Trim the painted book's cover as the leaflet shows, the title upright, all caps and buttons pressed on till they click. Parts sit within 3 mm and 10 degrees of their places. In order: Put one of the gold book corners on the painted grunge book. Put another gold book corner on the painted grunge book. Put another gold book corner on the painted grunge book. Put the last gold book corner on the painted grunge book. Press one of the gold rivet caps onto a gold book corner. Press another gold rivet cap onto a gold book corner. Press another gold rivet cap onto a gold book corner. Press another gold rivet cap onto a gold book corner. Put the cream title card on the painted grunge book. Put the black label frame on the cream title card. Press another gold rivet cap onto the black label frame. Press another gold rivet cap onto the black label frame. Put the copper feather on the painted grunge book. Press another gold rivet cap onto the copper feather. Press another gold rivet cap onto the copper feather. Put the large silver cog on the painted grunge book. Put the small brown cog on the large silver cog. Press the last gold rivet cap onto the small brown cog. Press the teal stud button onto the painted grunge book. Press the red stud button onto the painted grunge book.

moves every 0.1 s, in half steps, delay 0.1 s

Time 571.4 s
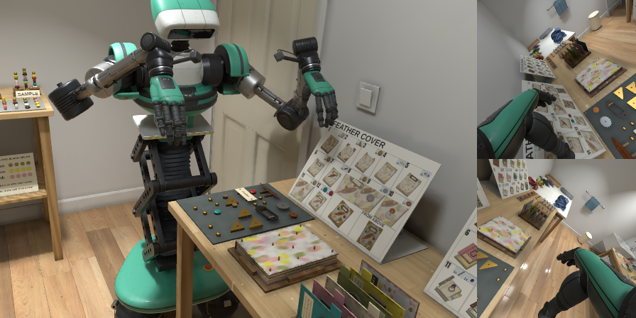C522 R468587504501600500542499409096t515488623i521606624m504606625r487607622l472604602e388584550 L563590561500600501458499591096t515512623i521394624m504394625r487393622l472396602e561608633

hold
R499492502e495488502 L499492502e503492504
R499478502e488462505 L499478502e503476508
R498458504498500499500e486438511 L498458504498500499500e497458510
R498446504e487426513 L498446504e494446508
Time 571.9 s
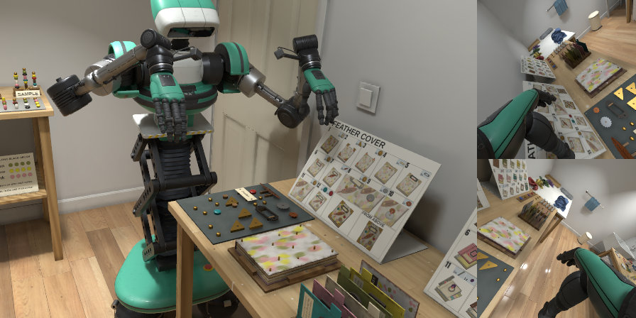C522 R468583504501600499542499409096t515488623i521606624m504606625r487607622l472604602e386577551 L563585561500600500458500591096t515512623i521394624m504394625r487393622l472396602e561603634

R498440504e492424512 L498442504e493442505
R499448502e495434511 L500450500e494446504
R501456498e497442510 L501456498e493452505
R502462496e497446510 L501462498e492456507
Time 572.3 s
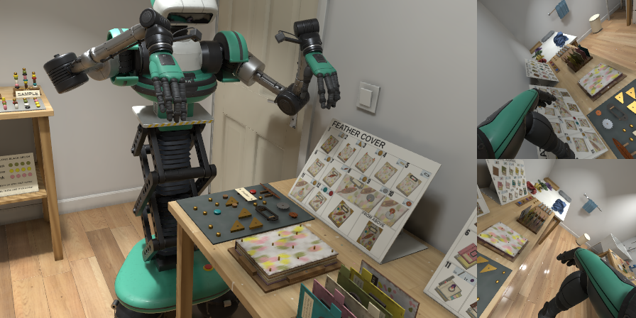C522 R467572505501600499542499409096t515488623i521606624m504606625r487607622l472604602e385563554 L563574561500600500458500591096t515512623i521394624m504394625r487393622l472396602e560592635

R501460498e497444510 L501458498e492454507
R500464500500500500500e495446511 L500464500e493456510
R500476500e494454508 L500478500e493468510
R501492498e496476504 L500494500502500501500e495486506
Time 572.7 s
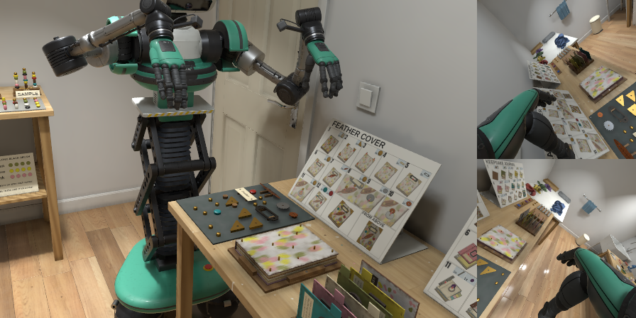C522 R467564504501600499542499409096t515488623i521606624m504606625r487607622l472604602e384551556 L563567561500600500458500591096t515512623i521394624m504394625r487393622l472396602e558583637

R501502498e497494501
R501504498
L501498498
hold
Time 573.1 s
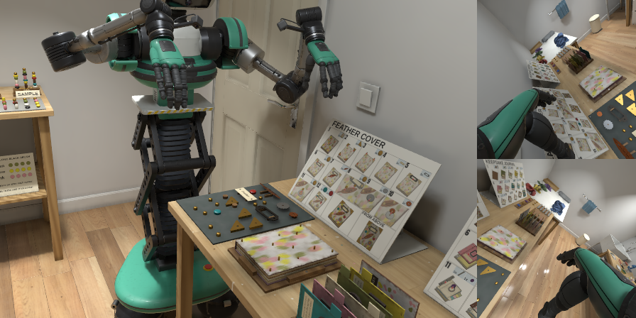C522 R468565504501600499542499409096t515488623i521606624m504606625r487607622l472604602e384551556 L563567561500600501458499591096t515512623i521394624m504394625r487393622l472396602e558583637

hold
B500497504
B499493510
B499488517
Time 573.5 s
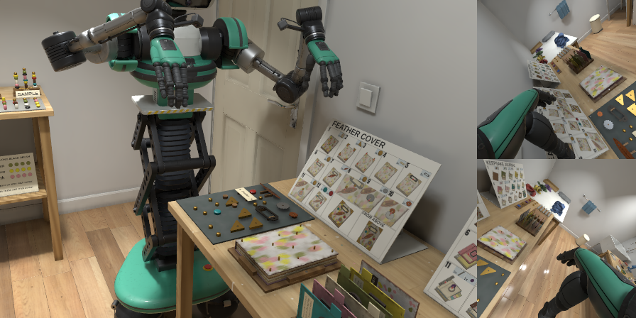C522 R469565504501600499543499410096t515488623i521606624m504606625r487607622l472604602e384551555 L564567562500600501457499590096t515512623i521394624m504394625r487393622l472396602e557583638

B499484523
B499479530
B498475536
B498471542
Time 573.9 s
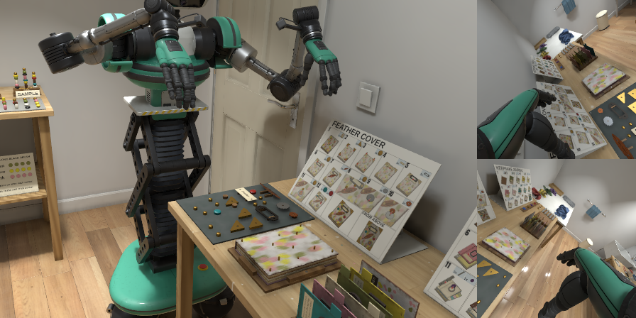C522 R473565503501600499550499414096t515488623i521606624m504606625r487607622l472604602e385551547 L563567569500600501450499586096t515512623i521394624m504394625r487393622l472396602e550583643

B498467547
B498463553
B498459558
B499456563
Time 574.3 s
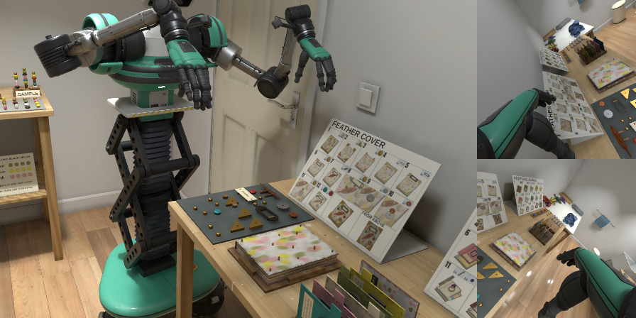C522 R481565503501600499561499421096t515488623i521606624m504606625r487607622l472604602e387551537 L561567579500600501439499579096t515512623i521394624m504394625r487393622l472396602e541583650

B499453568
B499450572
B498447576
B499444579
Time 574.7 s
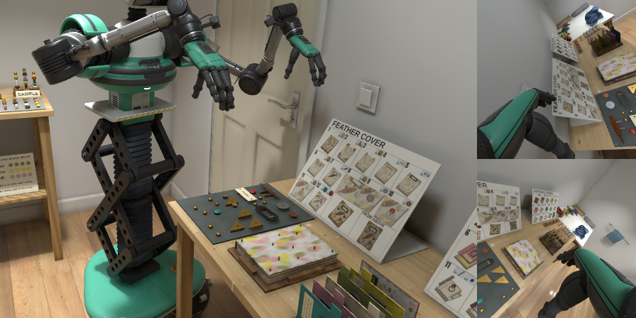C522 R494565504501600499577499436096t515488623i521606624m504606625r487607622l472604602e396551514 L555567596499600501423499563096t515512623i521394624m504394625r487393622l472396602e518583662

B499442582
B499441585
B499440587
B499438588
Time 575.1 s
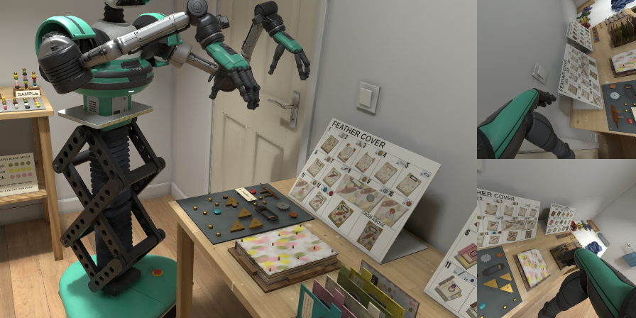C522 R507565508501600500590499457096t515488623i521606624m504606625r487607622l472604602e410551494 L545567613499600501410499543096t515512623i521394624m504394625r487393622l472396602e492583668

B499438589
B499438590
B499437590
B499437589
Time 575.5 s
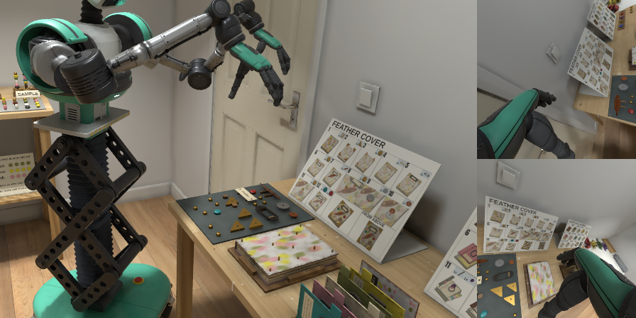C522 R520565517501600500598499481096t515488623i521606624m504606625r487607622l472604602e429551478 L529567627499600500402499518096t515512623i521394624m504394625r487393622l472396602e465583667

B499438588
B499440587
B499441585
B499442582
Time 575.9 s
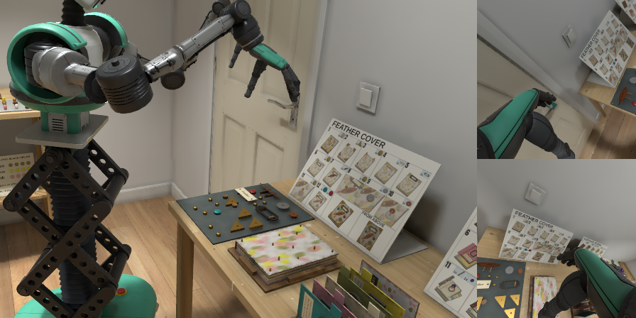C522 R529565526501600500600499504096t515488623i521606624m504606625r487607622l472604602e446551470 L513567636499600500400499496096t515512623i521394624m504394625r487393622l472396602e445583661

B499444579
B499447576
B499450573
B499452569
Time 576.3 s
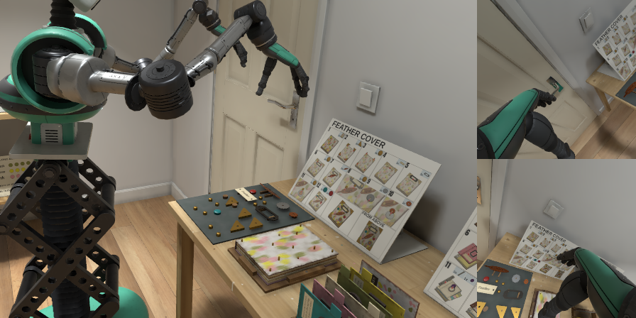C522 R537565538501600501596499528096t515488623i521606624m504606625r487607622l472604602e473551463 L494567641499600500404499471096t515512623i521394624m504394625r487393622l472396602e418583647

B498455564
B498459559
B498463554
B499466549
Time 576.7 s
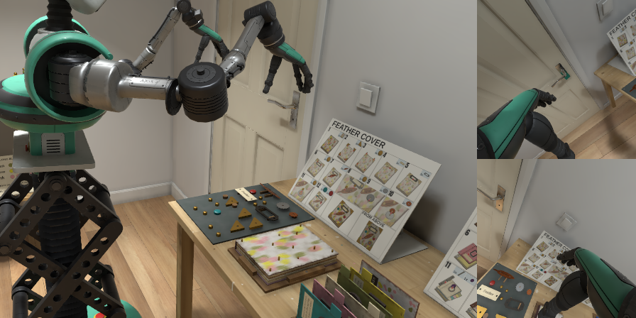C522 R539565547501600501590499543096t515488623i521606624m504606625r487607622l472604602e487551463 L482567642499600500410499457096t515512623i521394624m504394625r487393622l472396602e407583638

B498470543
B499474537
B499479530
B499483524
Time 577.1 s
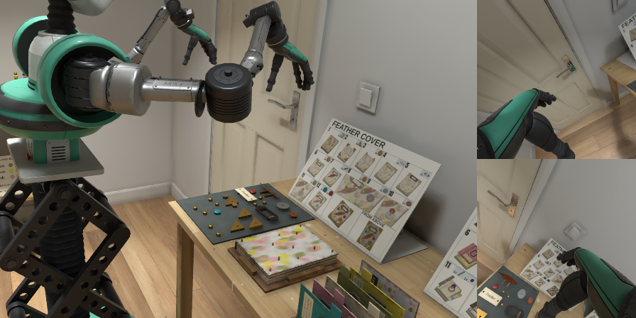C522 R541565555501600501584499554096t515488623i521606624m504606625r487607622l472604602e502551465 L471567641499600500416499446096t515512623i521394624m504394625r487393622l472396602e397583626

B498488518
B499492511
hold
hold
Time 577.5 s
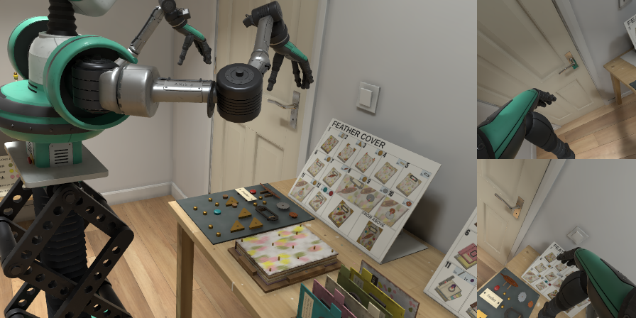C522 R541565557501600501582499557096t515488623i521606624m504606625r487607622l472604602e505551465 L468567641499600500418499443096t515512623i521394624m504394625r487393622l472396602e395583623

hold
hold
hold
hold
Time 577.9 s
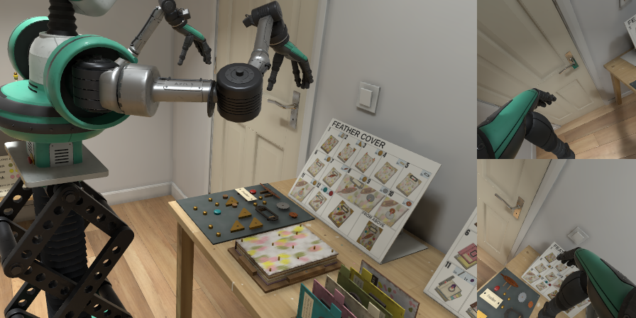C522 R541565557501600501582499557096t515488623i521606624m504606625r487607622l472604602e505551465 L468567641499600500418499443096t515512623i521394624m504394625r487393622l472396602e395583623

Rm500499500
Ri498500500m500485500r500492501l500499501
Ri496500500m500453485r500462496l502480507
Ri495500500m501444465r502437471l505448499
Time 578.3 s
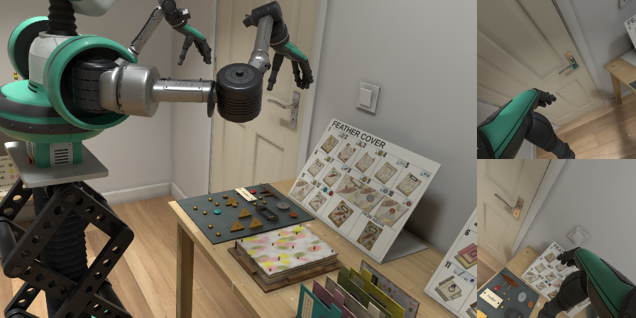C522 R541565557501600501582499557093t515488623i519606624m504587624r487594623l472600605e505551465 L468567641499600500418499443096t515512623i521394624m504394625r487393622l472396602e395583623

Rm502457453r502445450l507437472
Ri498500500m502481463r502472451l505457452
Rr501495472
Rl500500481
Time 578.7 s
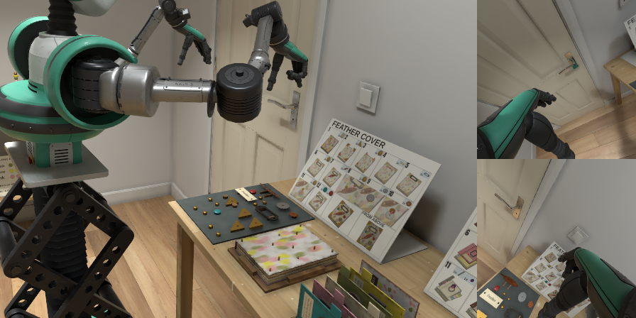C522 R541565557501600501582499557071t515488623i516605624m506544576r489540570l478538565e505551465 L468567641499600500418499443096t515512623i521394624m504394625r487393622l472396602e395583623

Rr500501497
Rr500500498l501500498
R496502503503500504500
R488506510504500509500
R482512518508500515500
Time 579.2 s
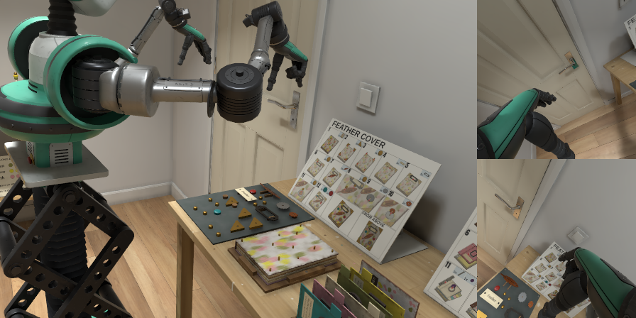C522 R541565558499600502582500557072t515488623i516605624m506543575r490540566l479539560e505551466 L468567641499600500418499443096t515512623i521394624m504394625r487393622l472396602e395583623

R475516523512500522500
R467518530517500529500
R460518536520500535500
R452518541523500543500
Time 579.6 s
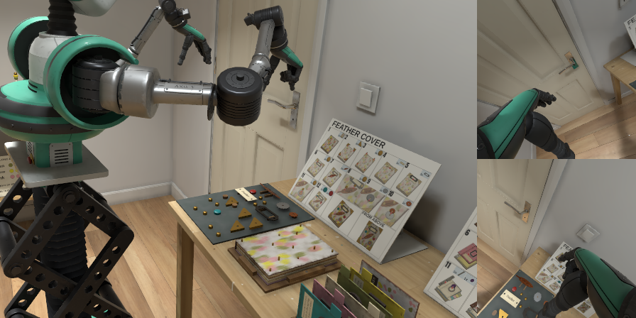C522 R534568564482598512581508558071t515488623i516605624m506543575r490540566l479539560e505555467 L468567641499600500418499443096t515512623i521394624m504394625r487393622l472396602e395583623

R446516545526502551500
R441512546527504558500
R438502547529508566500
R438492547530510573500
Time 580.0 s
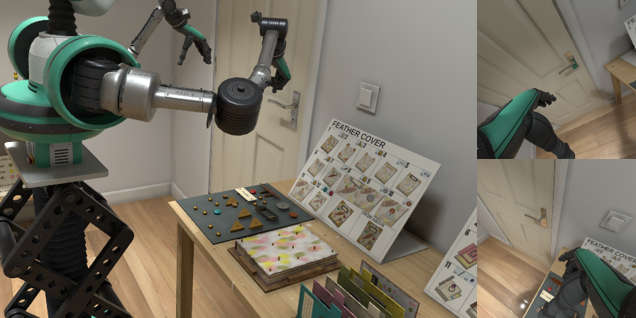C522 R521571574449581529576527559071t515488623i516605624m506543575r490540566l479539560e504562470 L468567641499600500418499443096t515512623i521394624m504394625r487393622l472396602e395583623

R442482545530510582500
R451470540530512591500
R465456534532516601500
R486442524532518610500
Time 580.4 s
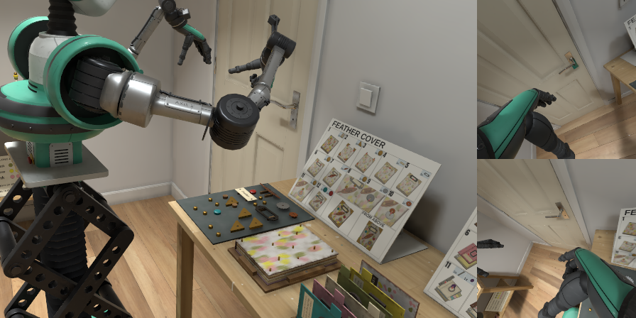C522 R510566583420538546560551562071t515488623i516605624m506543575r490540566l479539560e503570473 L468567641499600500418499443096t515512623i521394624m504394625r487393622l472396602e395583623

R513430513530520618500
R547416501532524628500e476560495
R580406484532528637500e474556485
R603404465531528639500e476550477
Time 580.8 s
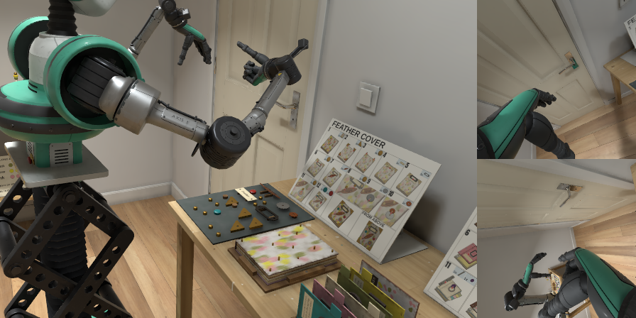C522 R512548587430458558517569571071t515488623i516605624m506543575r490540566l479539560e498583473 L468567641499600500418499443096t515512623i521394624m504394625r487393622l472396602e395583623

R611410448531524630500e479538471
R603422438529520615500e486526466
R591430431529518602500e489516463
R577442427528518590500e492510462
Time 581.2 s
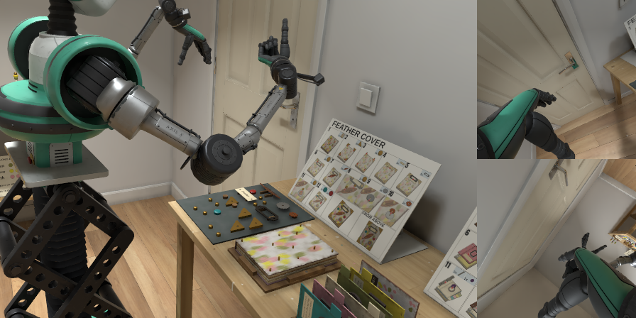C522 R537528577504413549475546585071t515488623i516606624m506543575r490540566l479539560e494590468 L468567641499600500418499443096t515512623i521394624m504394625r487393622l472396602e395583623

R566452423529518580500e493502461
R553466421525522571500
R543484423518526563500
R535500426512530555500
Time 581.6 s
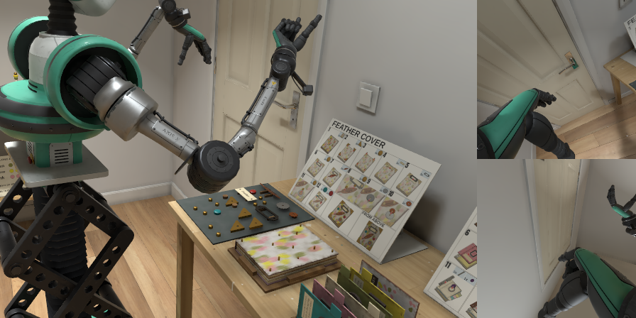C522 R555519558564427524472507596071t515488623i516606624m506543575r490540566l479539560e493590456 L468567641499600500418499443096t515512623i521394624m504394625r487393622l472396602e395583623

R526516430503534548500e495494462
R515532434492534543500e496490460
R503546437480534539500e494486459
R492558440471532539500e496484460
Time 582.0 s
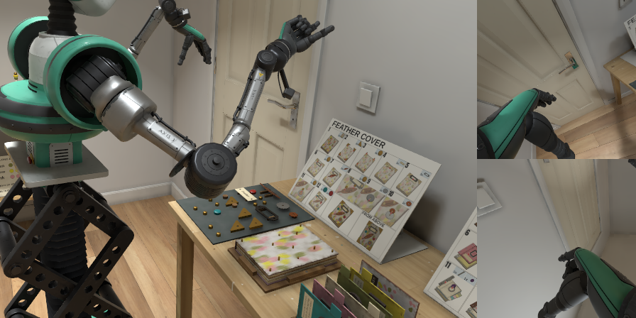C522 R561524544586450508491500600071t515488623i516606624m506543575r490540566l479539560e492589450 L468567641499600500418499443096t515512623i521394624m504394625r487393622l472396602e395583623

R481566444465530538500e496482464
R473578446461526538500e496484469
R467582445460524540500e494486472
R463592444463522546500e495494479
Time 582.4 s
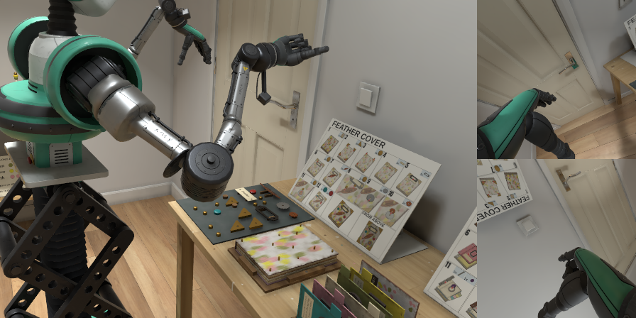C522 R557541530598480496509527596071t515488623i516606624m506543575r490540566l479539560e490585440 L468567641499600500418499443096t515512623i521394624m504394625r487393622l472396602e395583623

R463604444474520556500e491506491
R468628448494524575500e487530512
R478642464522534590500e482554536
R488642485541540592500e477568551
